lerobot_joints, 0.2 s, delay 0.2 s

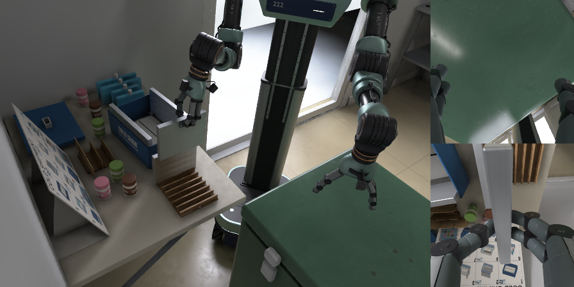R joints 22 -5 102 -18 -108 -57, 560 -265 1138, 26 -22 -94, 64 77 0, 12, tips 0 -14 145, 12 15 146, -12 15 146. L joints 51 0 47 0 -97 90, 657 239 1086, 0 0 -100, 0 -100 0, 126, tips 0 75 145, 12 -74 147, -12 -74 147. Torso joints 942. Base. Camera 1374 20 1806, -73 -16 -66, -27 96 7
{"right_j1.pos": 21.9, "right_j2.pos": -4.6, "right_j3.pos": 102.5, "right_j4.pos": -18.0, "right_j5.pos": -108.0, "right_j6.pos": -57.2, "right_grip.pos": 10, "right_thumb_x.pos": 0.0, "right_thumb_y.pos": -14.0, "right_thumb_z.pos": 144.8, "right_index_x.pos": 11.5, "right_index_y.pos": 15.1, "right_index_z.pos": 146.2, "right_middle_x.pos": -11.5, "right_middle_y.pos": 15.2, "right_middle_z.pos": 146.0, "left_j1.pos": 50.5, "left_j2.pos": 0.0, "left_j3.pos": 47.0, "left_j4.pos": 0.0, "left_j5.pos": -97.5, "left_j6.pos": 90.0, "left_grip.pos": 100, "left_thumb_x.pos": 0.0, "left_thumb_y.pos": 75.1, "left_thumb_z.pos": 145.4, "left_index_x.pos": 11.5, "left_index_y.pos": -74.1, "left_index_z.pos": 146.5, "left_middle_x.pos": -11.5, "left_middle_y.pos": -74.1, "left_middle_z.pos": 146.5, "t1.pos": 942.3, "forward.pos": 0.0, "left.pos": 0.0, "turn_left.pos": 0.0}

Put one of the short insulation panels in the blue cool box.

{"right_j1.pos": 9.7, "right_j2.pos": 12.7, "right_j3.pos": 120.4, "right_j4.pos": 2.4, "right_j5.pos": -112.7, "right_j6.pos": -53.4, "right_grip.pos": 0, "right_thumb_x.pos": 0.0, "right_thumb_y.pos": 7.9, "right_thumb_z.pos": 133.7, "right_index_x.pos": 11.5, "right_index_y.pos": -1.4, "right_index_z.pos": 138.9, "right_middle_x.pos": -11.5, "right_middle_y.pos": -1.2, "right_middle_z.pos": 139.6, "left_j1.pos": 50.5, "left_j2.pos": 0.0, "left_j3.pos": 47.1, "left_j4.pos": 0.0, "left_j5.pos": -97.5, "left_j6.pos": 90.0, "left_grip.pos": 100, "left_thumb_x.pos": 0.0, "left_thumb_y.pos": 75.2, "left_thumb_z.pos": 145.4, "left_index_x.pos": 11.5, "left_index_y.pos": -74.1, "left_index_z.pos": 146.5, "left_middle_x.pos": -11.5, "left_middle_y.pos": -74.1, "left_middle_z.pos": 146.5, "t1.pos": 942.3, "forward.pos": 0.0, "left.pos": 0.1, "turn_left.pos": 0.0}
